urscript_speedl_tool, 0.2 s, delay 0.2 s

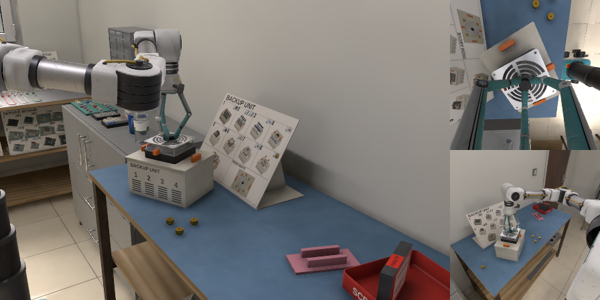R -172 449 1347, -2 100 1, -100 -2 -3, 20, tips 0 -16 198, 14 8 198, -15 8 199. Base. Camera 1463, 0 35 94, 100 -1 0

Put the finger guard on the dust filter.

speedl(in_tool([-0.001, 0.001, 0.015, 0.03, 0.01, -0.03]), a=5)
rq_move(247)
set_thumb([0.000, 0.000, 0.000])
set_index([0.000, 0.000, 0.000])
set_middle([0.000, 0.000, 0.000])
set_base([0.000, 0.000, 0.00])
